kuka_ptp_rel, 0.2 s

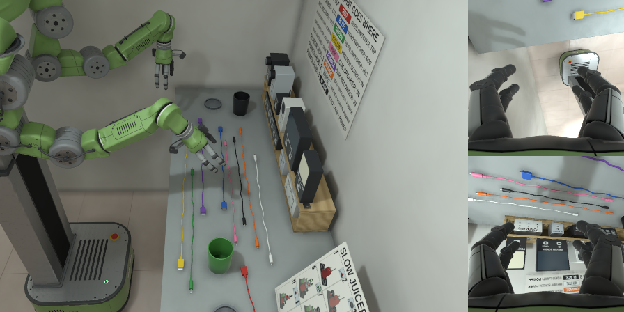R joints -7 -20 73 64 33 -93 -69, 617 -113 225, 61 15 -78, -24 97 0, 99, tips 18 -59 147, 18 56 147, -18 56 147, -18 -56 147. L joints 28 -23 89 50 74 -164 126, 423 383 214, -2 0 -100, -16 -99 0, 98, tips 18 58 147, 18 -56 147, -18 -56 147, -18 56 147. Torso joints 811. Base. Camera 538 -1027 1070, 12 73 -68, 99 -8 9

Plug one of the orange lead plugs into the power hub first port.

R: PTP_REL {A1 -1.74, A2 -1.30, A3 -0.17, A4 0.45, A5 -6.26, A6 0.22, A7 8.62}
R: GRIP(84.5)
R: SET_thumb({thumb_x 0.0, thumb_y 4.1, thumb_z -0.4})
R: SET_index({index_x 0.0, index_y -6.6, index_z -0.5})
R: SET_middle({middle_x 0.0, middle_y -6.5, middle_z -0.5})
R: SET_ring({ring_x 0.0, ring_y 6.5, ring_z -0.5})
L: PTP_REL {A1 -1.13, A2 10.49, A3 -6.11, A4 -5.13, A5 -1.54, A6 0.74, A7 -8.00}
L: GRIP(84.1)
L: SET_thumb({thumb_x 0.0, thumb_y -4.1, thumb_z 0.1})
L: SET_index({index_x 0.0, index_y 6.5, index_z -0.5})
L: SET_middle({middle_x 0.0, middle_y 6.5, middle_z -0.5})
L: SET_ring({ring_x 0.0, ring_y -6.5, ring_z -0.5})
